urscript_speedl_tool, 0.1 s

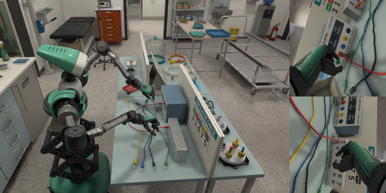R 76 864 949, 59 74 -33, 50 -1 86, 12, tips 15 28 124, 15 66 125, 7 43 74, -10 40 65, -21 40 59. L 56 860 1340, 41 87 27, -83 23 51, 13, tips 15 -27 124, 15 -66 126, 7 -44 74, -10 -41 66, -22 -39 60. Base. Camera 953, 0 53 85, 100 -1 0

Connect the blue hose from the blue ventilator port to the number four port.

speedl(in_tool([-0.002, -0.124, 0.008, 0.52, -0.01, 0.52]), a=5) # right
rq_move(224) # right
set_thumb([0.000, 0.000, 0.000]) # right
set_index([0.000, 0.000, 0.000]) # right
set_middle([0.000, 0.000, 0.000]) # right
set_ring([0.001, -0.002, 0.010]) # right
set_little([0.000, 0.000, 0.000]) # right
speedl(in_tool([0.009, 0.071, -0.011, -0.66, -0.54, -0.61]), a=5) # left
rq_move(222) # left
set_thumb([0.000, 0.000, 0.000]) # left
set_index([0.000, 0.000, 0.000]) # left
set_middle([0.000, 0.000, 0.000]) # left
set_ring([0.000, 0.000, 0.000]) # left
set_little([0.000, 0.000, 0.000]) # left
set_base([0.000, 0.000, 0.00])
